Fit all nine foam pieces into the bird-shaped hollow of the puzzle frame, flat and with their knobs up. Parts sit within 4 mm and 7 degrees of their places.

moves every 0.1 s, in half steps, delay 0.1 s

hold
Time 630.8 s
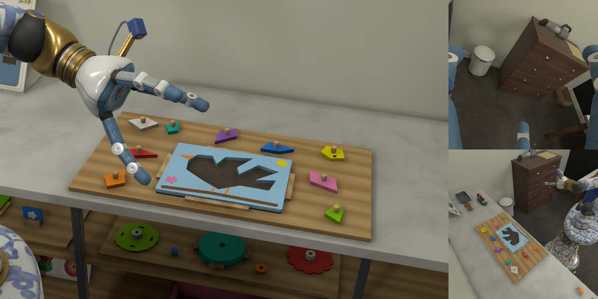C531 R487599443585528455455494411142t500418647i571541647m429541647e365557436

hold
Re489502517
hold
hold
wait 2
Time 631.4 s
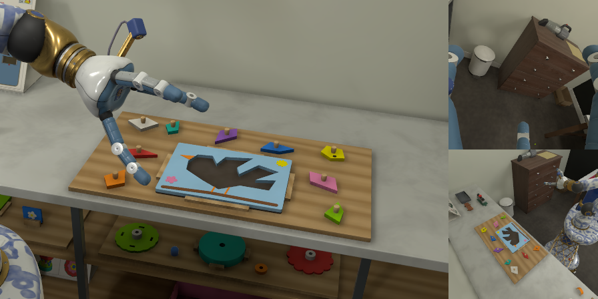C531 R487599443585528455455494411142t500418647i571541647m429541647e364557438

B500496500
B500489500
B500480500
B499471500
B499464500
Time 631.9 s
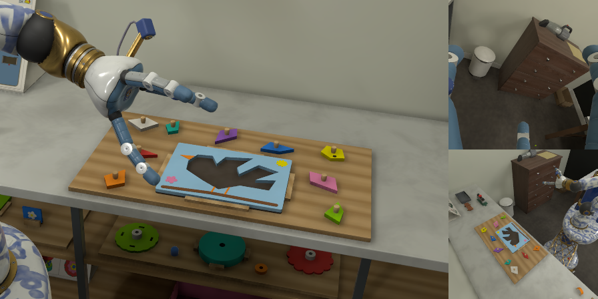C531 R491599444585528456455494411142t500418647i571541647m429541647e369557438

B499458501
B500453501
B500449500
B499446500
B499445501
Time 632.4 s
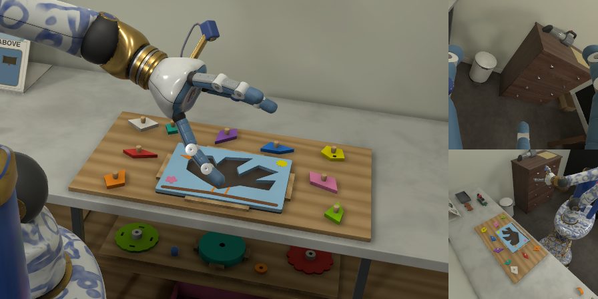C531 R515599445585528456456494411142t500418647i571541647m429541647e392557440

B499446501
B499449500
B499452500
B499456500
B499463500
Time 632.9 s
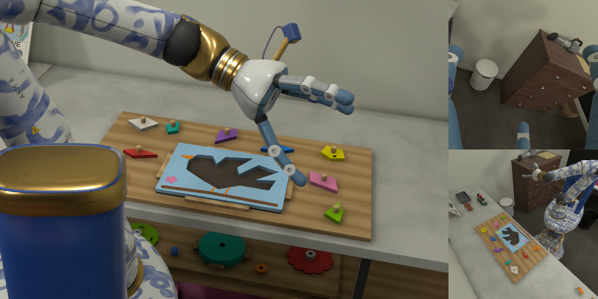C531 R544599447585528456456494411142t500418647i571541647m429541647e421557441

B500470500
B500478501
B500487501
hold
hold
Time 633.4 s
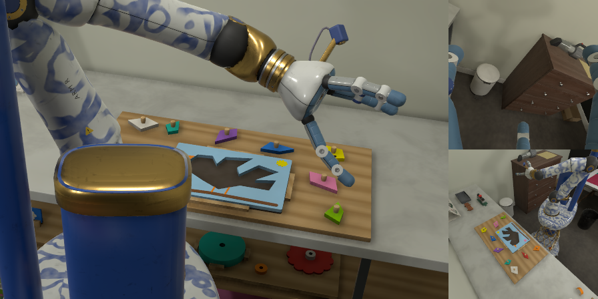C531 R559600448585528456456493411142t500418647i571541647m429541647e435557442

hold
hold
hold
hold
R510498513503494500500t500504500i497498500m503498500
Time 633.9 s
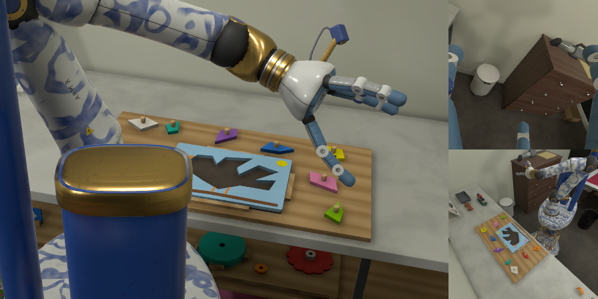C531 R558599448585528456456494411142t500418647i571541647m429541647e436557442

R521496529504488498500t500509500i492495500m508495500
R533494548507482498500t500512500i490494500m510494500
R543492568510476497500t500510500i491495500m509495500
R549492583514470498500t500507500i491495500m509495500
R549494593516464499500t500506500i491495500m509495500
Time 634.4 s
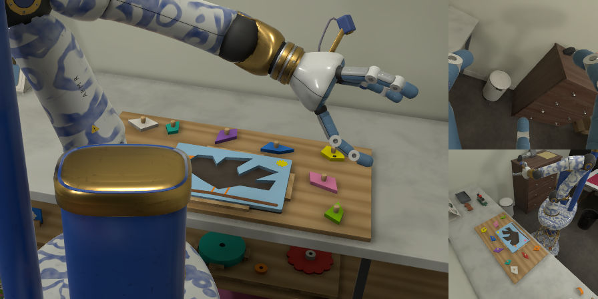C531 R565598458590529468467499406123t500430647i561535647m439535647e441555442

R543496598516462499500t500505500i491495500m509495500
R539500603516462502500t500506500i491495500m509495500
R534502604516462505500t500507500i491495500m509495500
R528504605515462507500t500508500i491495500m509494500
R518508605515462509500t500508500i490494500m510494500
